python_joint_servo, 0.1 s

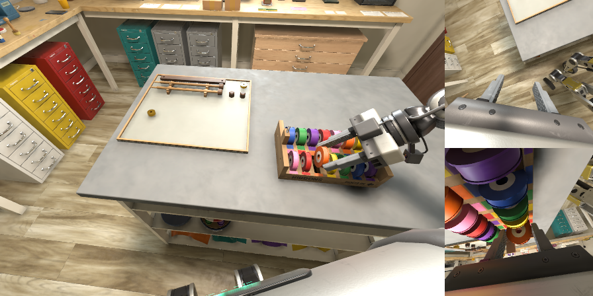R joints 99 107 -116 122 -61 56 -71, 303 -321 70, 23 63 -74, -94 34 0, 51. L joints 137 94 -112 132 -80 91 -15, 335 327 217, 31 -15 -94, -79 -59 -17, 61. Torso joints 421. Base. Head -14 52. Camera 113 -18 427, 60 -15 -79, -24 -97 0
right.servo_j([1.735, 1.871, -2.030, 2.123, -1.072, 0.981, -1.234])
right.gripper.move(0.051)
left.servo_j([2.383, 1.633, -1.953, 2.297, -1.405, 1.581, -0.259])
left.gripper.move(0.061)
torso.move(0.421)
base.move(0.000, 0.000, 0.000)
head.move(-0.245, 0.906)

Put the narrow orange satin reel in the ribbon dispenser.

right.servo_j([1.763, 1.866, -2.104, 2.112, -1.089, 0.944, -1.250])
right.gripper.move(0.045)
left.servo_j([2.382, 1.634, -1.954, 2.297, -1.406, 1.579, -0.259])
